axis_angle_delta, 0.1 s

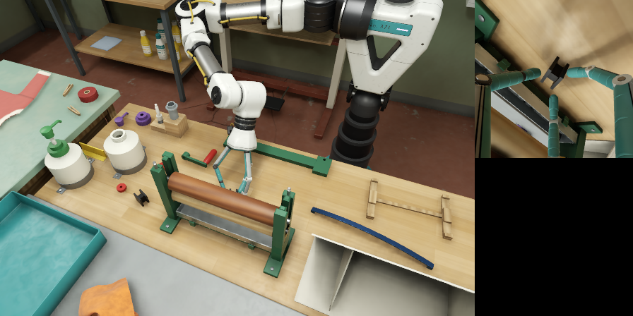R 529 -261 40, 49 6 -87, -35 93 -14, 46, tips 0 -29 200, 26 15 199, -25 14 200. Base. Camera 1010 39 830, -57 -34 -75, -46 89 -5

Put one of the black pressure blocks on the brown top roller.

position: 0.0 0.0 -1.2; rotation: -0.31 -0.93 -0.22 0.1; gripper: 3.3; thumb: 0.0 0.9 0.0; index: -0.7 -0.4 0.0; middle: 0.8 -0.4 0.0
base: 0.0 0.0 0.0
